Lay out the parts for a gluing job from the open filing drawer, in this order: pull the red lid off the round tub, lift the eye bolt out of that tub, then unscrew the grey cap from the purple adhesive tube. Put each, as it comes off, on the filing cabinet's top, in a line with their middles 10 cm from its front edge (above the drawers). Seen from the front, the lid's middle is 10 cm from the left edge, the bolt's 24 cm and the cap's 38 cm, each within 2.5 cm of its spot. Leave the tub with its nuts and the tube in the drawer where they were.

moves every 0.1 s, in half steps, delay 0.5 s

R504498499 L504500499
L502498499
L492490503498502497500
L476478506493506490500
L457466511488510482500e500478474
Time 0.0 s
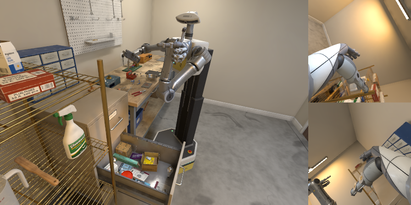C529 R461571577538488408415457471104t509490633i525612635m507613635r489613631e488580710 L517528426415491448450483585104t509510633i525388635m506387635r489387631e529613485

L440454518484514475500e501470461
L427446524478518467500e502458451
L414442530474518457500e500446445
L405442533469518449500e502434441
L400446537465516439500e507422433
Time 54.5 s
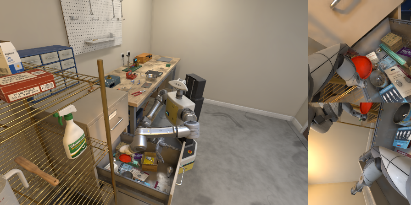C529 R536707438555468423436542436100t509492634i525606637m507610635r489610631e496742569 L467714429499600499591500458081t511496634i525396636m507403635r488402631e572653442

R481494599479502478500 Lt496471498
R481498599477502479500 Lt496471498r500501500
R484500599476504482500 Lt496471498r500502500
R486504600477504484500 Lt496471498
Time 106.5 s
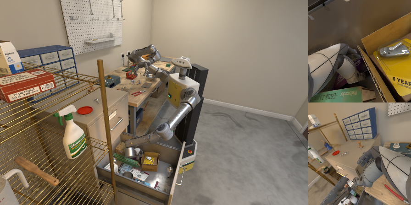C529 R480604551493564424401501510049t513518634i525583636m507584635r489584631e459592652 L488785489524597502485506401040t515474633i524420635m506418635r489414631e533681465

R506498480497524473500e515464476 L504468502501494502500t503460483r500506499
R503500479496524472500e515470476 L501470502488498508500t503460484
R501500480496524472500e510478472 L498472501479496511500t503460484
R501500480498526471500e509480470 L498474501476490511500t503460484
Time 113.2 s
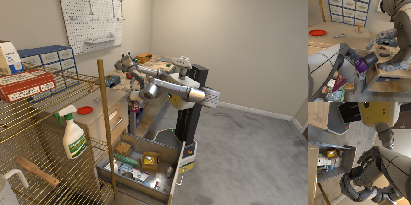C529 R477622507496566425589537528051t513517634i525584635m507584635r489585631e454607613 L478632496507572569600498493038t515474633i525421635m507419635r489414631e586595442

Rm500495500 Lt500461484
Rt501504500i500495500m500495500r500495500 Lt500461484i497521494
Rt501503500i500495500m500495500r500495500 Lt500461484
Rt500503500i500495500m500496500r500495500 Lt500461484
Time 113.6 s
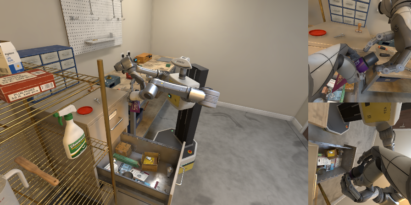C529 R477623506496567426589537528051t513517634i525584635m507584635r489585631e454607612 L478632496507572569600498493037t515474633i525421635m507419635r489414631e586595442

Rt500503500i500495500m500495500r500495500 Lt500461485i498522494
Rt500503500i500495500m500501500r500495500 Lt500461485r500506499
Rt500503501i500495500m500501500r500495500 Lt500461485
Rt500503501i500495500r500495500 Lt500461485
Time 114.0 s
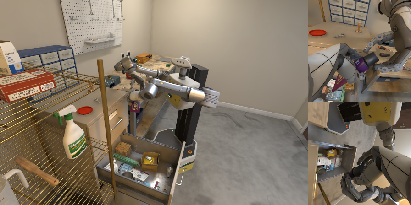C529 R477623506496567425589537528042t514521634i525579635m506579635r489580631e454607612 L478632496507572569600498493037t515474633i526421635m507419635r490414631e586595442

Rt501504500i500495500r500495500 Lt500461485
Rt501506500i500499500r500495500 Lt499461485
Rt500504499i500497499m500499500r500498500 Lt499461485
Rt501509498i499494498m500497499 Lt499461484
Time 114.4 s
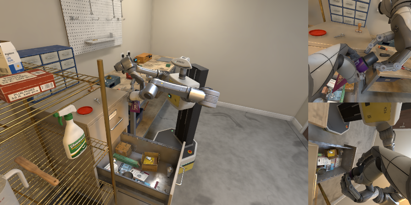C529 R477623506496567425589537528035t514524634i525574635m506576635r489575631e454607612 L478632496507572569600498493037t515473633i525421635m507419635r489414631e586595442

Rt501511497i499492498m500496499 Lt499461484
Rt501510498m500497499 Lt499461485
Rt501511497i499492498m500496499 Lt499461485
Rt501513497i499491498 Lt499461485
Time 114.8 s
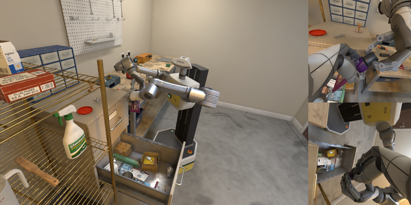C529 R477623506496567425589537528030t515527635i525570636m506577635r489568631e454607612 L478632496507572569600497493037t515473633i525421635m507419635r489414631e586595442

Rt501513497 Lt499461484
Rt501514497i498491497m500495499 Lt499461484
Rt501514497 Lt499461485
Rt501514496 Lt499461485
R501496504t501515496 Lt499461485
Rt501515496 Lt499461485
R501496504500492507500t501515496i499490497 Lt499461485
R501498504501484516500t501515496 Lt499462485
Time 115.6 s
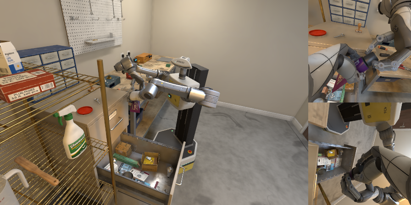C529 R476623506496567426589537528027t515529634i525568636m507576635r489567631e454607612 L478632496506572569600498493037t515473633i525422635m507419635r489414631e586595442

R501496504501476528500t501516496m500495498 Lt499461485
R501496504501472535500t501518495i499489497m500494498 Lt499461485
R499494503503464541500t501519494i499488496m500494498r500497499 Lt499461485
R501494502503458548500t501519494 Lt499461485
R501492502504452557500t500518494i498492497m500493498r500496499 Lt499461485
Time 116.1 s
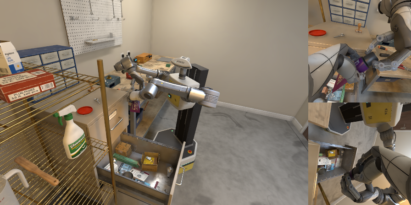C529 R476623506496566425586540531027t515530634i525569635m507576635r489567631e455607611 L478632496507572569600498493037t515473633i525422635m507419635r489414631e586595442

R501494502504446562500t500518495i498494498 Lt498466486i498523493m499514496r499505500
R504496502507442565500t500517495 Lt498469487i498522494m499508499r499505500
R506496501508442567500t500517495r501498499 Lt497470486
R507496500507440569500t499516495 Lt497469487m500502500r500504500
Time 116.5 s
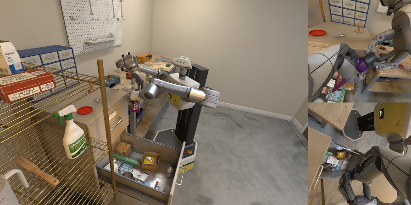C529 R476623506496566425570556545023t515531634i525566635m506576635r489567631e457602608 L478632496506572569600498493037t515473633i525422635m507419635r489414631e587595442

R507498500507438569500t499516495m500492497 L498492501499500498500t497469486r500504500
R507498500506438568500t499516495 Lt497469486r500504500
R507498503508440567500t499516495r501496498e519464514 Lt497469486
R507500503508440567500t499516496i499495499 Lt496469486r500504499
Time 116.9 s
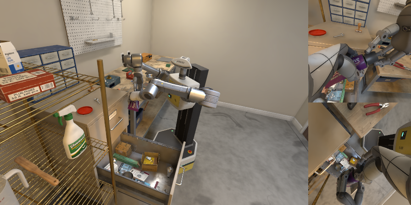C529 R475621505496566425515575564022t516532633i524564634m506576635r488566632e463593604 L478633496506572569600498493015t517463631i525429633m506435631r489423630e587595442

R509500503509440568500t499516496 Lt496469486
R509502503508440567500t498517495 Lt496469486
R509502503508440567500t499518495i500497499 Lt496469486
R509504503506440568500t498517495r501495498 Lt495469486m500502500
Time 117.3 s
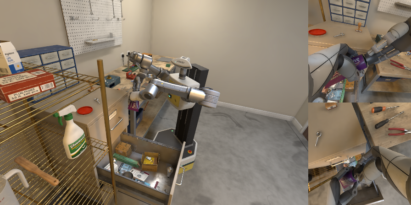C529 R476620504496565424453566559022t516532633i524564634m507576635r488567632e467584605 L478633496507572569600497493015t517463631i525428634m506435631r488425630e586595442

R509504503506440568500t498518495m499493498 Lt495469486
R508504505507440565500t498517495 Lt495470486i498522493
R506506506507440565500t498517495m500494499 Lt494470486m500502499
R507508507507440565500t498518494e487508549 Lt494470486r501503500
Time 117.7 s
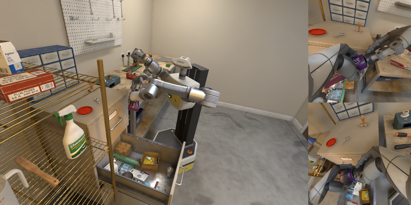C529 R477620504495566425410530532022t515531634i524563634m507575635r488568632e470578611 L478633496507573569600497493015t517463631i525428634m506435631r488426630e586595442

R507508507506442563500t498518494e486512552 Lt494470487
R506508506506448556500t498518494e486516548 Lt493470487
R504508507504452550500t498518495e483520544 Lt493470487m500501500r500504499
R503508505505462540500t497518494e485516536 Lt493470487
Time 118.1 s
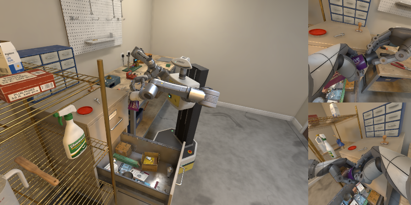C529 R478620504495566425402484492022t515531634i525564634m506575634r489566632e469576618 L478633496507573569600497494015t517462631i525428634m506435632r488427630e586595442

R503508505505470530500t497518494r500497499 Lt493471487r500504499
R503508505504482517500t497517494 L503494501t493471487
Rt497517494 Lt493471487
Rt497517494 Lt493471487
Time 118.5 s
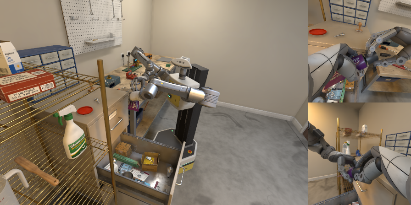C529 R479620504494566425426446458022t515531634i525564634m507575634r489565631e467577628 L478633496507572569600496494015t517462631i525428634m506435632r489427630e586595442

Rt497517495 Lt493471487
Rt497514496i499496499m500495499 Lt493471487
Rt499505499i500499500m500498500r500499500 Lt493471487
Rt500499500i500501500m500500501r500501500 Lt493471487
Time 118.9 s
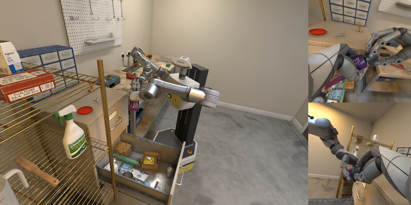C529 R479620504494566425446435447022t515532634i525564634m507576634r488566631e466579634 L478633496507572569600496494015t517462631i525428634m506434632r489427630e586595442

Rm500501500 Lt493471487
Ri500501500r500501500 Lt493471487m500501500r500504499
R499504503t500499500i500501500m500501500r500501500 Lt493471487
Rt500497500i500502500m500502500r500503500 Lt493471487
Rt499492499i499509500m500506500r500509500 Lt493471487
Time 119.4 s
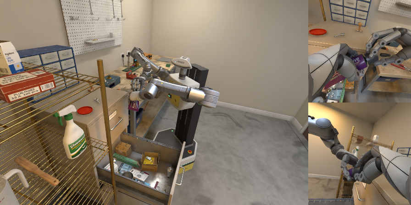C529 R479620505494566425446435447024t515531634i526565635m507576634r488566631e465579634 L478633496507572569600496494015t517462631i525428634m506434632r489427630e586595442

Rt499491500i500515501m500510501r500514500 Lt493471487
Rt499494500i499516500r500511500 Lt493471487
Ri498512500m500503501 Lt493471487
Ri499502500m500498500 Lt493470487i498521494
R502496503t499497500i500500501m500499500r500503500 Lt493470487
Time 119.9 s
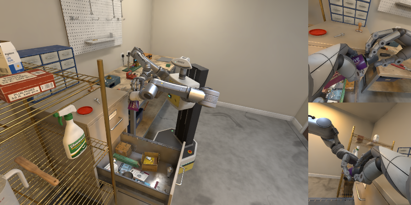C529 R479621505495566425446435446029t515528634i526568634m507580634r488569631e465579634 L478633496507572569600497494015t517462631i525428634m506434632r489428629e586595442

R498486511i500498500 Lt493470487m501501500
R494476520t499497500i500501500r500503500 Lt493471487
R495466532t499497500i500502500m500501500r500503500 Lt493471487
R495464537499502496500 Lt493471487
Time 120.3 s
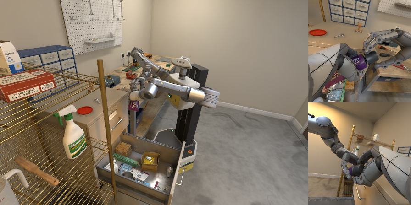C529 R479621505495567425446436446050t514521634i524586635m507588635r488581631e465580634 L478632496507572569600497493015t517462631i525428634m506434632r489428629e586595442

R498474525496526469500m500499500e517478508 Lt493471487
R498490511496556438500t500499500e518474462 Lt493471487m499500500r500505499
R503498501495572420500e517474431 Lt493471487
R503500501495576412500 Lt493471487
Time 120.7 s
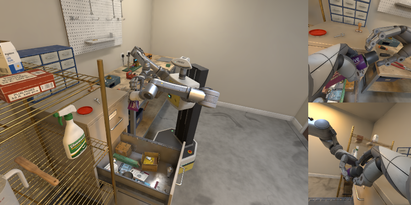C529 R478619506495567425446436446051t513518634i525584635m507587635r488584631e466579636 L478632496507572569600497493015t517462631i526428634m507434633r489427629e586595442

R501498502495578412500 Lt493471487m500501500
R502500503495578412500 Lt493471488
R504500502495578415500e510498434 Lt493471487
R503500501495576415500 Lt493471487r500505498
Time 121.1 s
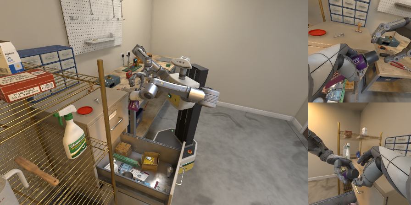C529 R477614511496566425425448458054t513516634i525586635m507587635r488586631e470574638 L478632496507572569600497493015t517462631i526428634m507434633r489427629e586596442

R501498502496576414500 Lt493471487
R499500503495576412500 Lt493471487
R501500502495578412500 Lt493471487r500503499
R501500502494576413500 Lt493471487
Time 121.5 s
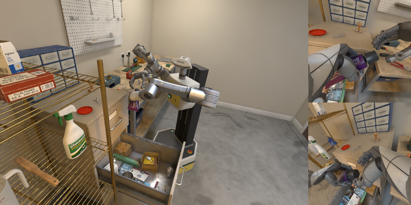C529 R477614511496566425402512515054t513516634i525586635m507586635r488586631e472571625 L478632496507572569600497493015t517462631i526428634m506434633r489427629e586595442

R501500502494576413500e474544481 Lt493471487
R501502504494576413500 Lt493471487
R502500503494576413500 Lt493471487
R499500503493578412500 Lt493472487
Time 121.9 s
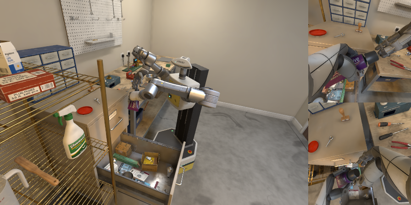C529 R477614511496566425446562558054t513516634i525586635m507586635r488586631e472574615 L478632496507572569600497493015t517462631i526428634m506434633r489428628e586595442

R499500503493578412500 Lt493472487
R499500503493572416500 Lt493472488
R502500503496548443500 Lt493472488
R502500503497520473500 Lt493472488
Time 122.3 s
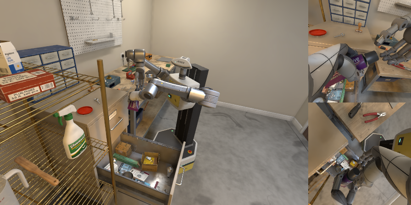C529 R477614511495567426524573564054t513516634i525586635m507586635r488586631e467582611 L478632496507572569600497493015t517462631i526428634m506434633r489428628e586595442

Lt493471488
Lt493471488
Lt493471488i497521493
Lt493471488m501501500
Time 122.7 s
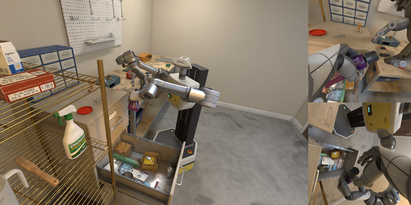C529 R477614511495567426581546536054t513516634i525586635m507586635r488586631e459594616 L478632496507572569600497493015t517462630i526428634m506434633r489428628e586595442

Lt493471487
R499500503 Lt493471488
Lt493471488
Lt493471488
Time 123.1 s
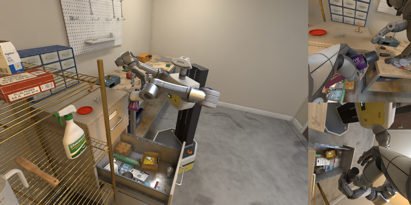C529 R478614511496566425589537528054t513516634i525586635m507586635r488586631e457597618 L478632496507572569600497493015t517462631i526428634m506434633r489428628e586595442

Lt493471488
Lt493471488
R502500503497502502500t500501500i500499500m500499500 Lt493471488
R502504503491504504500 Lt493471487
R503510501482506505500m499500500r500498500 Lt493471487
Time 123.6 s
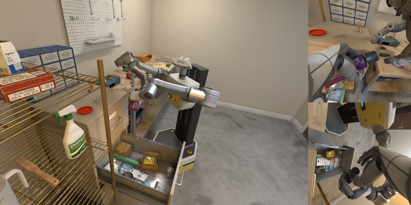C529 R477615511496566425589537528054t513516634i525586635m507586635r488586631e457597618 L478632496507572569600497493015t517462631i526429633m507434633r489428628e586595442

R505516497476506506500t500506500i500497500m500499500 Lt493471488
R505518492477506508500t500501500i500499500r500499500 Lt493471488
R502520484484502505500t500503500i500498500r500499500 Lt493471488
R499516479492500503500t500508499i500495500m500497500r500499500 Lt493471487
R497514481497500499500t500501500i500499500m500498500 Lt493471487
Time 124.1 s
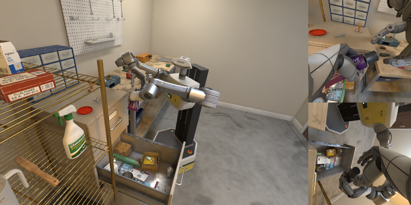C529 R477616510494563423589539525053t513516634i525585635m507585635r488586631e457597619 L478632496507572569600497493015t517462630i526429633m507434633r489428628e586595442

R500508488t500498500 Lt493471488
Lt493471488
Lt493471488
R502498503t500501500i500498500m500499500r500499500 Lt493471487
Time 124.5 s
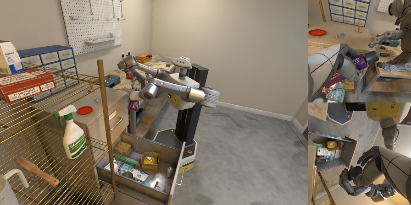C529 R477619508489552416587546516049t513519634i525584635m507585635r488585631e454601624 L478632496507572569600497493015t517462631i526429633m507434633r489428628e586595442

Rt501504500i500495500m500495500r500496500 Lt493471487
Ri500495500r500495500 Lt493471488
Rt501504500i500495500m500495500 Lt493471488
Rt501503500i500495500m500495500r500496500 Lt493471488m500501499
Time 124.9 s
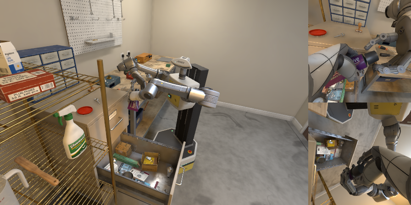C529 R477621504489551415588545516047t514520634i525583635m507583635r488584631e454603622 L478632496507572569600497493015t517462631i526429633m507434633r489428628e586595442

Rt500503500i500495500m500495500r500496500 Lt493471487
Rt500503500i500495500m500495500r500496500 Lt493471488
Rt501503500i500499500m500501500r500496500 Lt493471488
Rt501504501r500496500 Lt493472488
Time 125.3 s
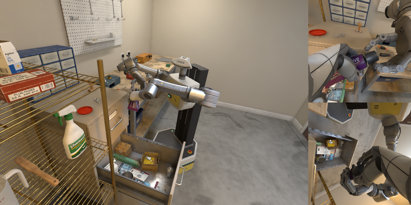C529 R477621504489551415588545516040t514522634i525578635m507579635r488580631e454603622 L478632496507572569600497493015t517462631i526429633m507434633r489428628e586595442

Rt500502499i500496499m500498499r500494500 Lt493471488
Rt500508498i499491498m500493499r500494500 Lt493471488
Rt501516495i499486496m500492498 Lt493471488
Rt501518495 Lt493471488
Rt501519495i499487497m500493498r500499500 Lt493471487
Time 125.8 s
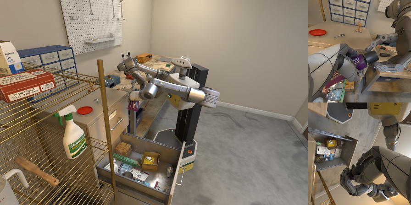C529 R477621504489552415588545516032t515526634i525573636m507574636r488574631e454603622 L478632496507572569600497493015t517462631i526429633m507434633r489428628e586595442

Rt501516496i498489497m500494498 Lt493471487
Rt500512498i498490498m500495499 Lt493471487
Rt500512497 Lt493472488
Rt501512497 Lt493472488
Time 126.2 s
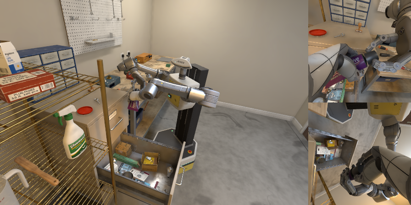C529 R477621504489552415588545516028t515528634i525572635m507574635r488567631e454603622 L478632496507572569600497493015t517462631i526429633m507434633r489428628e586595442

R501498504t501515496i499489497 Lt493472488
R500496507501498504500t501517496i499488497m500494498 Lt493472487
R500496507504480536500t501518495i499487496m500493498 Lt493472487
R502496506510458570500t501518495 Lt493472488
R502496503514446591500t501515496i498488497e541424464 Lt493472488
R504496502515444596500t500513497i498490497m499494498 Lt493472488
R502496506513444597500t501515496i498489497 Lt493472488
R500498507515444596500t501518495i499488496 Lt493472488
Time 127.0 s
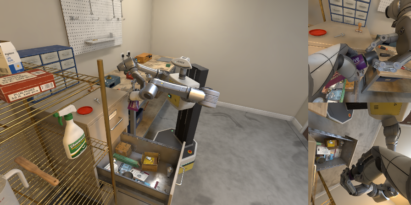C529 R477621505489552415588545516029t515528634i525572636m507574636r488567631e454603622 L478632496507572569600497493015t517462630i526429633m507434633r489428628e586595442

R499498506516444597500t501519494m500494497 Lt493472488
R501498504516444597500t501519495 Lt493472488i496521493
R503498505515444596500t501519495i498489497e543444500 Lt493472488
R503498505515444596500t501519495m501494498 Lt493472488
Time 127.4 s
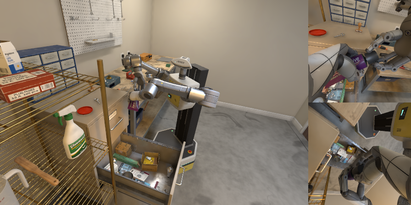C529 R477621505489551415540581543028t515528634i525572636m507573636r488567631e461590616 L478632496507572569600497493015t517462630i526429633m507434633r489428628e586595442

R502498506515444596500t501519495 Lt493472488i498522493
R502498506515446596500t501519495 Lt493472488
R502500506513444597500t501519495 Lt493472488
R502500506513444597500t501519495 Lt493472488
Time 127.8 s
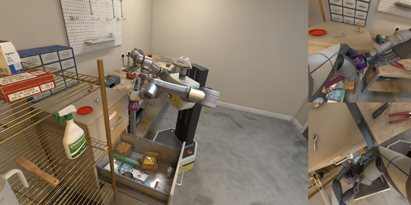C529 R477621505489551415462577551028t515528634i526570635m506573635r488567631e469578614 L478633496507573568600497493015t517462630i526428633m507434633r489428628e586595442

R502500506513444597500t501519495e510484520 Lt493472488
R501500504514446594500t501519495 Lt493472488
R501500504514444594500t501519495 Lt493472488
R500502507514446591500t501519495e468528542 Lt493472488
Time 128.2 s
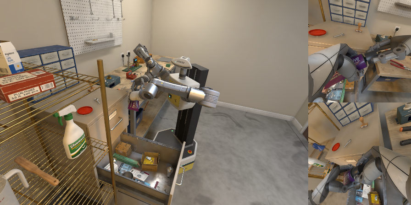C529 R477620505489551415408527528028t515528634i525571635m507573635r488567631e477568617 L478633496507573568600497493015t517462630i525428633m507434633r489428628e586595442

R500502507507464562500t501520495e462536537 Lt492472488
R499502506502484525500t501520495 Lt492472488
R499500503t501520495 Lt492472488
Rt501520495 Lt492472488
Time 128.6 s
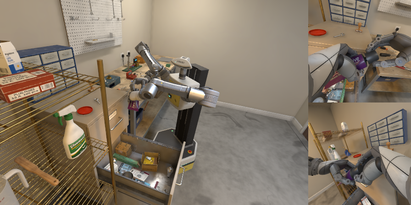C529 R477620505489551415405468493028t515527634i525571635m507572635r488567631e479565621 L477632496507573568600497493015t517462630i525428633m507434633r489428628e586595442

R501500504499500498500t501520494m499495498 Lt492472488
R498500508t501520494 Lt492472488
R499498513t501520494 Lt492472488
R502496513t501519495 Lt492472488
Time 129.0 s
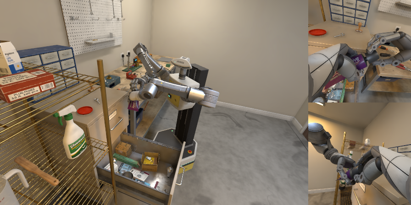C529 R477620505488551415440428465028t515528634i525571635m507572635r488567631e475569627 L477633496507573569600496494014t517461630i525428633m507434633r489428628e586596442

R505494511t500513497i499491498m501495499 Lt492472488
R503496508t500512497 Lt492472488
Rt500513497 Lt492472488
Rt500513497 Lt492472488
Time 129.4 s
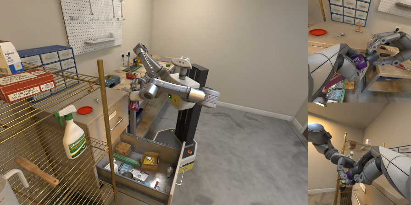C529 R477620505488551415441427464028t515528634i525571636m506573635r488567631e474569627 L478632496507572569600497494014t517462630i525428633m507434633r489428628e586596442

Rt500513497 Lt492472488
Rt500513496 Lt492472488
Rt500513496 Lt492472488
Rt500513497 Lt492472488
